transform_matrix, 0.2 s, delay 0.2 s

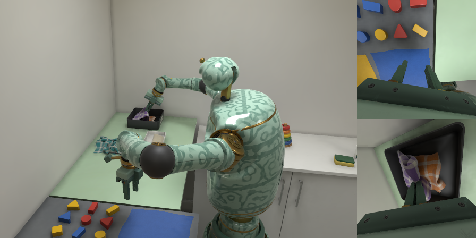R 583 -625 93, 46 0 -89, -89 -5 -46, 3. L 429 247 124, 1 -1 -100, -29 -96 1, 46. Base. Camera 128 1188 857, 13 -91 -40, -99 -15 3
right matrix: 0.043 -0.889 0.456 0.583 -0.999 -0.046 0.004 -0.625 0.018 -0.455 -0.890 0.093; gripper: 0.003
left matrix: 0.956 -0.293 0.005 0.429 -0.293 -0.956 -0.010 0.247 0.008 0.008 -1.000 0.124; gripper: 0.046
base: 0.000 0.000 0.000

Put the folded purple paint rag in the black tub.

right matrix: 0.043 -0.897 0.440 0.556 -0.999 -0.042 0.012 -0.625 0.007 -0.440 -0.898 0.068; gripper: 0.002
left matrix: 0.956 -0.293 0.005 0.429 -0.293 -0.956 -0.011 0.247 0.008 0.009 -1.000 0.124
